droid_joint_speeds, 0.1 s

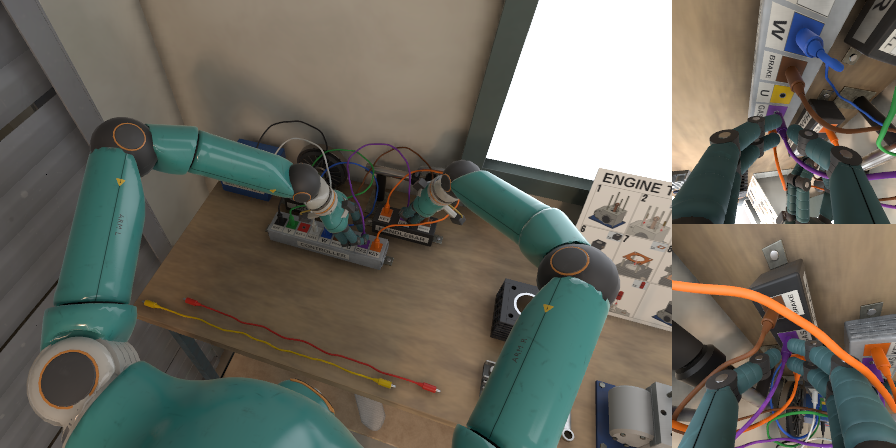R joints 120 46 -108 70 121 -39 -127, 683 -62 886, 32 38 -87, -93 30 -21, 6, tips 0 -12 146, 12 12 146, -12 10 147. L joints 129 52 -117 98 -78 28 80, 583 32 883, 31 -41 -86, 94 26 21, 6, tips 0 12 146, 12 -10 147, -12 -11 147. Torso joints 416. Base. Camera 5 -138 1685, 57 22 -79, 34 -94 -2

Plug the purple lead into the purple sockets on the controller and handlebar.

[-0.01, 0.00, 0.00, -0.01, 0.00, 0.00, -0.01, 1.00, 0.000, 0.012, 0.000, 0.000, 0.000, 0.000, 0.000, 0.000, 0.000, -0.01, 0.00, 0.00, -0.01, 0.01, 0.00, -0.01, 1.00, 0.000, -0.012, 0.000, 0.000, 0.015, 0.001, 0.000, 0.011, 0.000, 0.000, 0.000, 0.000, 0.00]
